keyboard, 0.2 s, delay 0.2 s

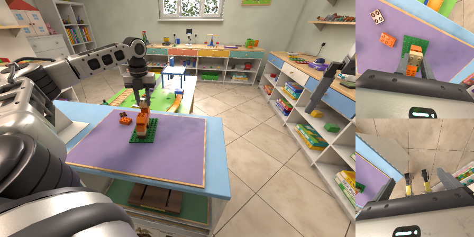R 315 143 199, 0 100 0, 76 0 -65, 110. L -144 286 509, 0 100 0, 100 0 -1, 31. Base. Head 40 36. Camera 406, 0 59 81, 100 0 0

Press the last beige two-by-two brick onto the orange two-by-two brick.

L> f2 x30
